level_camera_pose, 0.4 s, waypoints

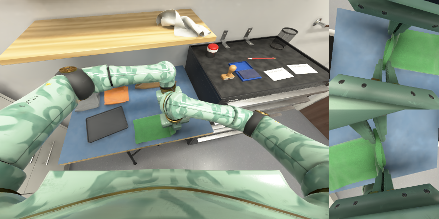R 47 488 212, 8 99 9, 97 -10 21, 3. L 33 485 301, 14 97 -21, -98 10 -20, 10. Base. Head 0 58. Camera 1365, 0 85 53, 100 0 0
R512622303508599509597490521003 L508621325514597479402510480010 B500500500 E500500

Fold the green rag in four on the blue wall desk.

R507619302512599510597486521005 L504618325518597483403515480005
